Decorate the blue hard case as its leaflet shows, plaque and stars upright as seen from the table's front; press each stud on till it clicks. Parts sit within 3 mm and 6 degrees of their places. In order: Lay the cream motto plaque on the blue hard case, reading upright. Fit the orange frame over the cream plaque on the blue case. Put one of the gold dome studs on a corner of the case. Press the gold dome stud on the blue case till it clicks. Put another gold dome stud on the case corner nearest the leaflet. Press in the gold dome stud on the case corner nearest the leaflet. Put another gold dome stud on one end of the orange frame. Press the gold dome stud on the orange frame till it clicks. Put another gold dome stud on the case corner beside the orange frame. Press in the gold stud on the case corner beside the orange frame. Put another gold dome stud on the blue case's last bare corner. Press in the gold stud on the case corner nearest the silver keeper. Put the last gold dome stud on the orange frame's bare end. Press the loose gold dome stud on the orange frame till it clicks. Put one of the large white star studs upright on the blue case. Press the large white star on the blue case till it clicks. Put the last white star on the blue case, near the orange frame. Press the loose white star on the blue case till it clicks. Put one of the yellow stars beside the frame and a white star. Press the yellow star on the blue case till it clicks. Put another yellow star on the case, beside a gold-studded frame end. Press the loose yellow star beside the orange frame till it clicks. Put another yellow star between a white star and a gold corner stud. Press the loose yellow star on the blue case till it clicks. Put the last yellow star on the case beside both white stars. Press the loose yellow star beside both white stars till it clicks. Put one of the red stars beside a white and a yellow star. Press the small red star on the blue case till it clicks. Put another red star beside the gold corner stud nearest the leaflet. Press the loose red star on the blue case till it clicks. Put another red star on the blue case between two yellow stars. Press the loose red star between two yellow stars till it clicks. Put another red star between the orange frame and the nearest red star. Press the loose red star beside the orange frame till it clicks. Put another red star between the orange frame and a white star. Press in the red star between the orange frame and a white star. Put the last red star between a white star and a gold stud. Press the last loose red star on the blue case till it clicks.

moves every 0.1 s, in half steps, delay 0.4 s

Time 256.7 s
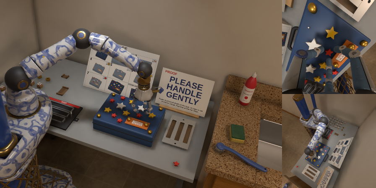C539 R527765550507600502467504406035t500477647i520512647m474515650e447683573

hold
hold
B500499500
B498494500
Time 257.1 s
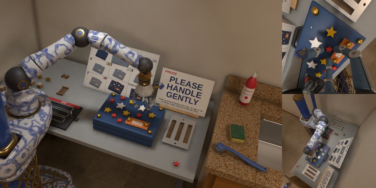C539 R527760550507600502467504406032t500477647i520512647m479512647e446681573

B494486500
B491479500
B490474500
B488469500
B486465500
